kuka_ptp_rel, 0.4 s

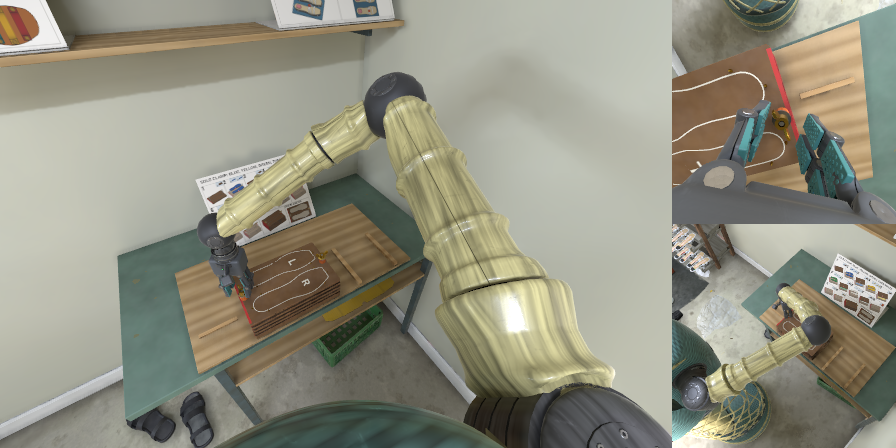R joints 106 19 52 104 -81 -55 -75, 681 14 153, 0 0 -100, 48 88 0, 46. Torso joints 789. Base. Camera 126 -37 844, 67 -32 -68, -43 -90 0

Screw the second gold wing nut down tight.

PTP_REL {A1 -0.01, A2 -0.12, A3 0.07, A4 -0.19, A5 0.17, A6 -0.03, A7 -0.12}
